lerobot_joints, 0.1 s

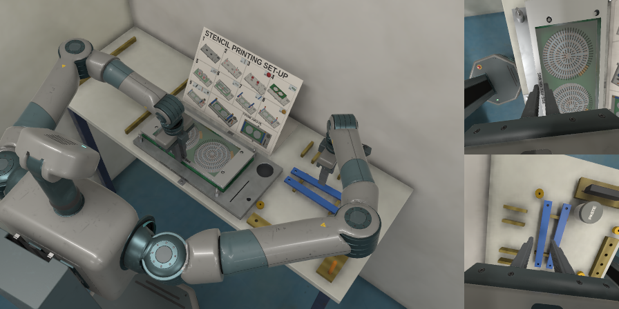R joints 103 59 -110 90 -83 81 -54, 625 -460 83, 0 0 -100, -99 12 0, 44. L joints 92 19 -96 118 -95 84 -2, 486 8 61, 6 -1 -100, 98 -19 6, 13. Torso joints 682. Base. Camera -203 -545 1339, 50 26 -83, 46 -89 0
{"right_j1.pos": 103.1, "right_j2.pos": 59.2, "right_j3.pos": -109.8, "right_j4.pos": 89.8, "right_j5.pos": -83.4, "right_j6.pos": 81.2, "right_j7.pos": -54.4, "right_grip.pos": 34, "left_j1.pos": 91.8, "left_j2.pos": 19.1, "left_j3.pos": -96.3, "left_j4.pos": 118.0, "left_j5.pos": -94.8, "left_j6.pos": 83.9, "left_j7.pos": -1.6, "left_grip.pos": 10, "t1.pos": 681.6, "forward.pos": 0.0, "left.pos": 0.0, "turn_left.pos": 0.0}

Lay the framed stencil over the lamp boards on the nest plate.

{"right_j1.pos": 103.1, "right_j2.pos": 59.2, "right_j3.pos": -109.8, "right_j4.pos": 89.8, "right_j5.pos": -83.4, "right_j6.pos": 81.2, "right_j7.pos": -54.3, "right_grip.pos": 34, "left_j1.pos": 91.4, "left_j2.pos": 19.1, "left_j3.pos": -96.7, "left_j4.pos": 118.4, "left_j5.pos": -96.1, "left_j6.pos": 83.6, "left_j7.pos": -1.2, "left_grip.pos": 6, "t1.pos": 681.8, "forward.pos": 0.0, "left.pos": -0.1, "turn_left.pos": 0.0}
